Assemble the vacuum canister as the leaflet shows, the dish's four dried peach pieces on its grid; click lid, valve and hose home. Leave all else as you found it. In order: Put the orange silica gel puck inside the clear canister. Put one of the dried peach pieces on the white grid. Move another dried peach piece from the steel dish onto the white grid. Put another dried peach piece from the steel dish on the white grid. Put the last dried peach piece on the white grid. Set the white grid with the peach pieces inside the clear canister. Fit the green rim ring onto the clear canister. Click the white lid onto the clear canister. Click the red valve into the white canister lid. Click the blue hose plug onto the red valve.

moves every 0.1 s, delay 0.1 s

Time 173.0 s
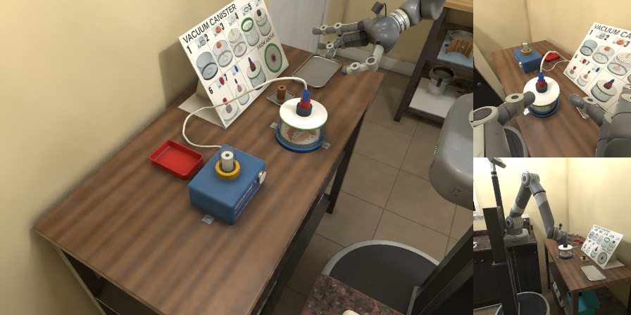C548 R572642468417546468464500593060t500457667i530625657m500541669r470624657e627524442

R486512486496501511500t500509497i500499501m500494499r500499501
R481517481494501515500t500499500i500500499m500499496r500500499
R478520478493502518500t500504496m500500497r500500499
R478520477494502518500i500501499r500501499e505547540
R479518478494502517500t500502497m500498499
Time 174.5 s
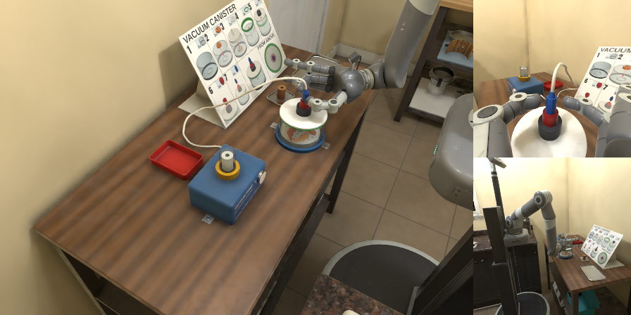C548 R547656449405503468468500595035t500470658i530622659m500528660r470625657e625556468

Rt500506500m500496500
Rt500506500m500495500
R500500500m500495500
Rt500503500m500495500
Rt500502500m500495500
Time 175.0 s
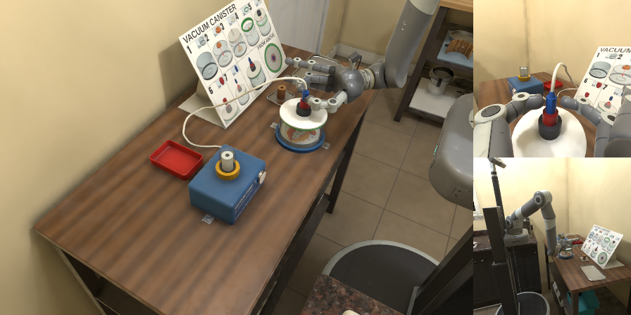C548 R547656449405503468468500595024t500475658i530625657m500523660r470625657e625556468

Rt500502500m500495500
Rt500503500m500495500
Rt500504500m500495500
Rt500504500m500495500
Rt500501498i500499501m500497498r500499501
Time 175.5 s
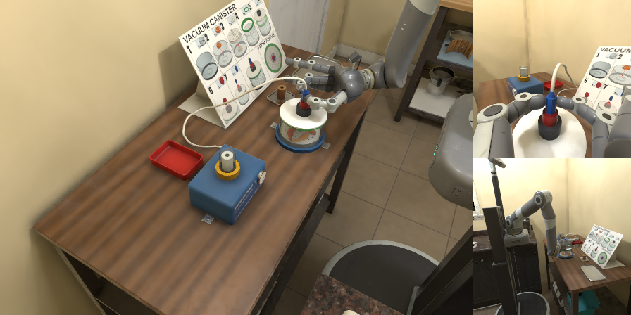C548 R547656449405503468468500595015t500478659i530625657m500517661r470625657e625556468

Rt500504497i500494505m500491495r500494505
Rt500508495i500493506m500485491r500493506
Rt500510495i500492506m500484491r500492506
Rt500511495i500492506m500484491r500492506
Ri500492506r500492506
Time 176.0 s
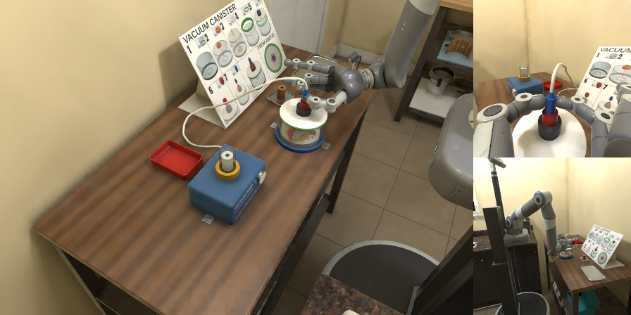C548 R547656449405503468468500595013t500479657i530616664m500515659r470615664e625556468

Ri500492505r500492505
Ri500492505m500483491r500492505
Ri500492505r500492505
Ri500492505r500492505
Ri500492505r500492504
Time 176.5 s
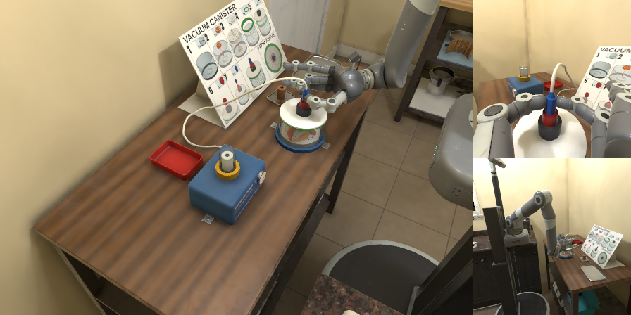C548 R547656449405503468468500595013t500479657i530603672m500515659r470603672e625556468

hold
R500499500i500496502r500495502
R500498500
R500497500
R500496500
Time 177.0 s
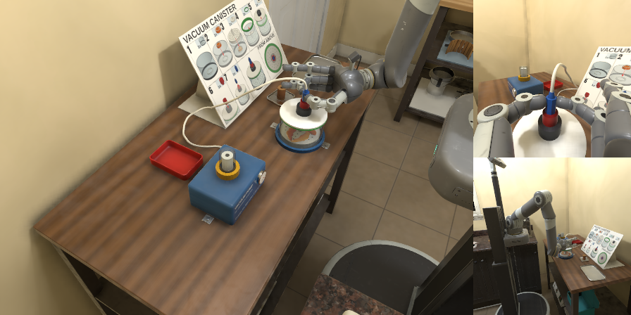C548 R547656449405503468468500595013t500479657i530597676m500515659r470596675e625556468

Ri500499500r500498501
hold
Ri500498500
hold
hold
R501501500
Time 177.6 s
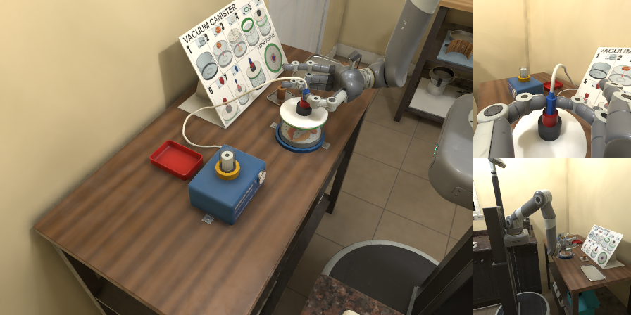C548 R547655449405503468468500595013t500479657i530594676m500515659r470595676e625555468

R501503500
R500502500
hold
hold
Rt500507497m500488494
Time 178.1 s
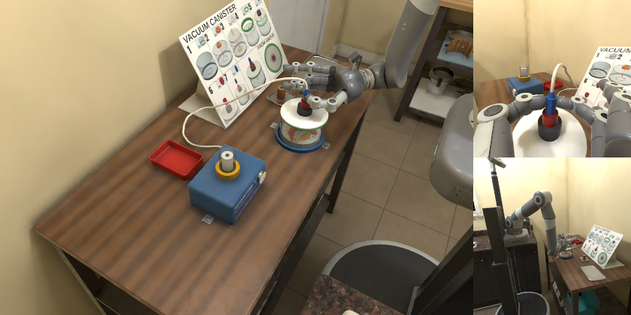C548 R547656449405503468468500595012t500479657i530594676m500515659r470594676e625556468

Rt500502499m500496498
Rt500499500m500501500
Rt500498500m500502500
Rt500497500m500503500
Rt500496500i500502499m500505500r500502499
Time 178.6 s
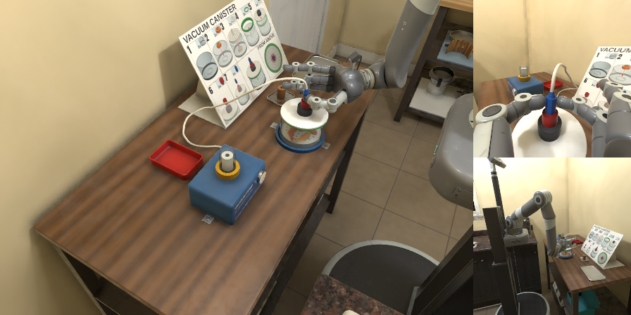C548 R547656449405503468468500595019t500476657i530594676m500518660r470595676e625556468

Rt500487501i500514493m500514500r500515492
Rt500484506i500517491m500521508r500517491
Rt500485508i500520488m500517509r500516490
Rt500491507i500517488m500510507r500515489
Ri500512491r500513490
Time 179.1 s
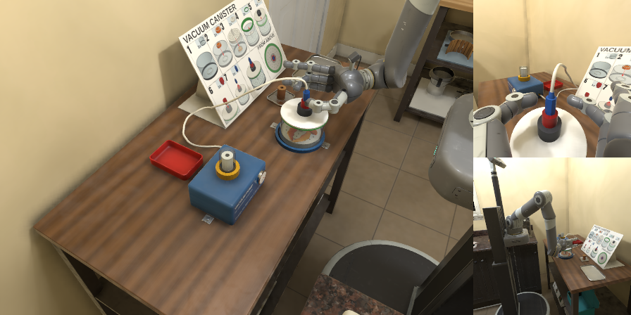C548 R547656449405503468468500595056t500460664i530617663m500539668r470615665e625556468

Ri500507494
Rr500505496
Ri500502498
Rt500500499
Rt500499500
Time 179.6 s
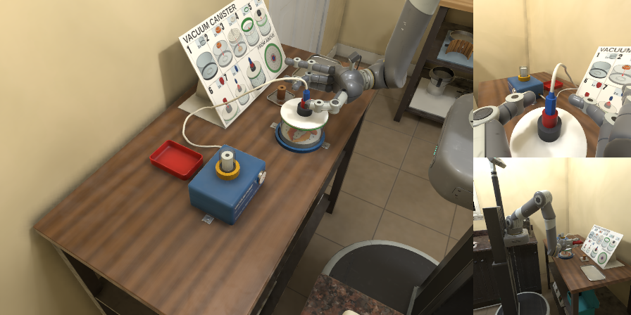C548 R547656449405503468468500595059t500458667i530624657m500540669r470624657e625556468

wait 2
R502500501
R509499503
R517497506
R522493509501499498500
R523491511502499495500
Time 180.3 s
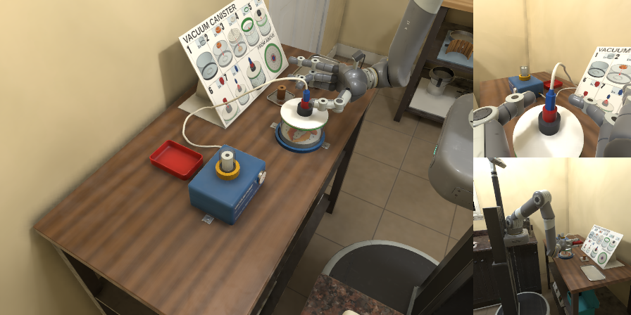C548 R552655451405504468468500595060t500457667i530624657m500540669r470624657e629553467

R522486515503499490500
R521482518505499486500
R521480520506498484500
R520481519506498484500
R518483518505499486500
